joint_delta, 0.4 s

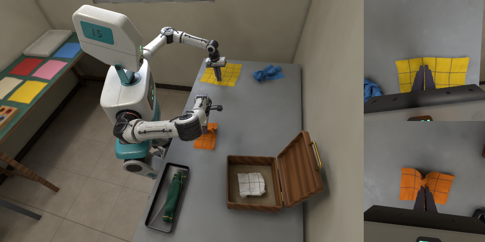R joints 112 21 -122 110 103 -61 93, 390 -76 35, 0 0 -100, -21 -98 0, 3. L joints 90 60 -100 87 90 -72 -83, 531 364 27, 14 -6 -99, -92 35 -15, 4. Torso joints 311. Base. Camera 380 -800 1052, -9 63 -77, 99 -3 -15

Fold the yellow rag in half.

R524508518500531476484502 L497494478494501524500503 B500500500
